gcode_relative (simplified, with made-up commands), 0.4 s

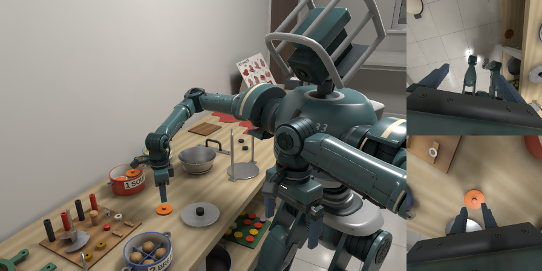R 361 -381 866, 0 0 -100, -35 -94 0, 32. L 314 161 1061, 0 0 -100, 0 -100 0, 110. Base. Camera 755 544 1526, -48 -78 -40, -84 55 -5

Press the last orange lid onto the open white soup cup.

T1 G91 G1 X0.2 Y-0.7 Z-16.8
